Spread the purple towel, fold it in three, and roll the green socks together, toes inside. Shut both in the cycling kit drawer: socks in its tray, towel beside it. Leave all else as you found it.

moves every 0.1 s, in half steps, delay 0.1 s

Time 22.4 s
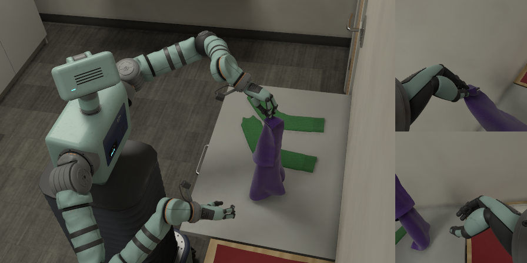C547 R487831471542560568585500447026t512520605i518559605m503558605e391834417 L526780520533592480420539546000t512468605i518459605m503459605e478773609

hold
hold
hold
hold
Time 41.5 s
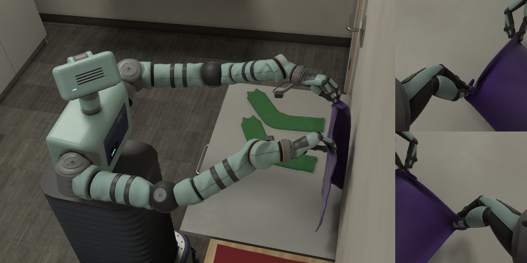C547 R562766470578562506562421506000t513534606i519544606m504544607e445782449 L575767518564562455450579536000t512467605i518460605m503460605e482790586

hold
hold
hold
hold
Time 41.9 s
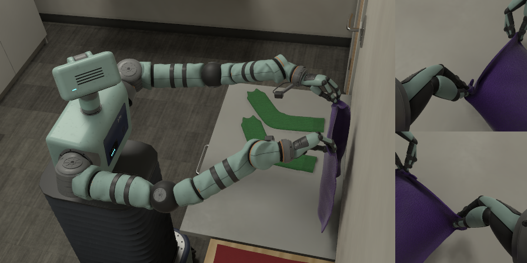C547 R562767469578562506561421506000t513534606i519544606m504544607e445782450 L575767518564562455450579536000t512467605i518460605m503460605e482790586

hold
hold
hold
hold
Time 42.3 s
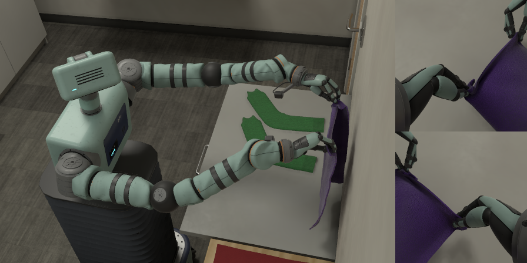C547 R562767469578562506561421506000t513534606i519544606m504544607e445782450 L575767518564562455450579536000t512467605i518460605m503460605e482790586

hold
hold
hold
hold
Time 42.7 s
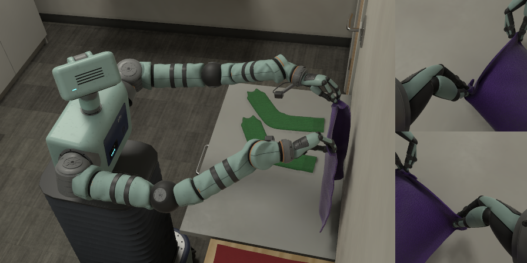C547 R562767469578562506562421506000t513534606i519544606m504544607e445782450 L575767518564562455450579536000t512467605i518460605m503460605e482790586

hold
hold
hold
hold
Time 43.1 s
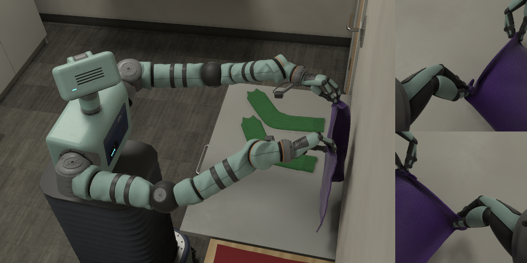C547 R562767469578562506561421506000t513534606i519544606m504544607e445782450 L575767518564562455450579536000t512467605i518460605m503460605e482790586

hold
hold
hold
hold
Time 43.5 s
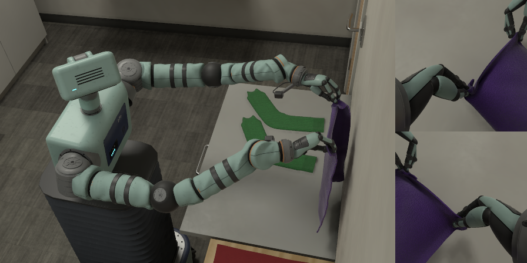C547 R562767469578562506561421506000t513534606i519544606m504544607e445782450 L575767518564562455450579536000t512467605i518460605m503460605e482790586

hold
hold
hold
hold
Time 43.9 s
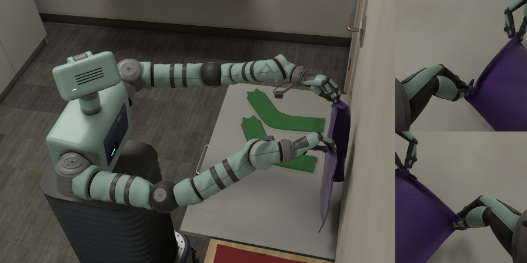C547 R562767469578562506561421506000t513534606i519544606m504544607e445782450 L575767518564562455450579536000t512467605i518460605m503460605e482790586

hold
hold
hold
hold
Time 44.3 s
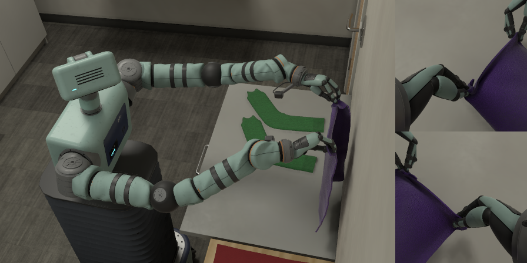C547 R562767469578562506561421506000t513534606i519544606m504544607e445782450 L575767518564562455450579536000t512467605i518460605m503460605e482790586

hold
R482520502499500502500 L484520505501500503500
R470546509500500506500 L470546509504500506500
R455564514499500508500 L454564510506500506500
R441572518499500508500 L440570513506500508500
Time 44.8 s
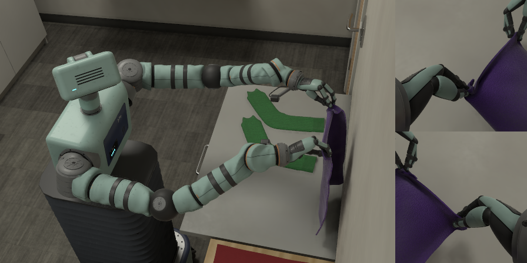C547 R558774471576564506564423506000t513534606i519544606m504544607e444787446 L571774519563564456448577537000t512467605i518460605m503460605e482795589

R428568518501498511500 L430568518506500508500
R421562522500498513500 L423564520508500509500
R423564522498500512500e467552466 L423566520509500511500
R428570520499500515500 L428570520508500513500
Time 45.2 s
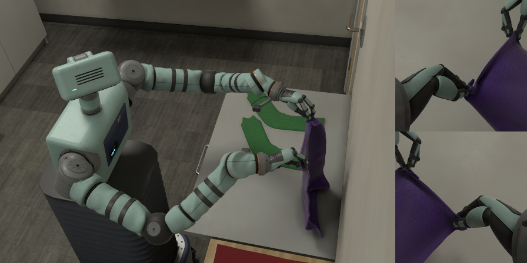C547 R543789475571570506570428506000t513534606i519544606m504544607e437803437 L556789523559570459443571540000t512467605i518460605m503460605e478810599

R433574517499498516500 L432574519508500513500
R433574517499498515500 L433574517509500511500
R432576519499500515500 L433574517509500511500
R432574519499500515500 L433574517509500511500
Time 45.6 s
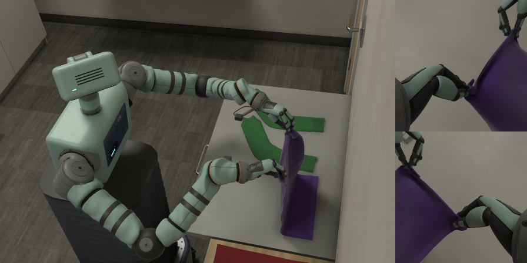C547 R527809479563578505577437507000t513534606i519544606m504544607e428817431 L539808527552578464436563545000t512467605i518460605m503460605e469825609

R432574519499500515500 L433574517510500514500
R432574519499500516500 L433574517510500514500
R432574519499498516500e465536492 L432576519509500511500
R433574517499498515500e462534493 L432576519509500511500
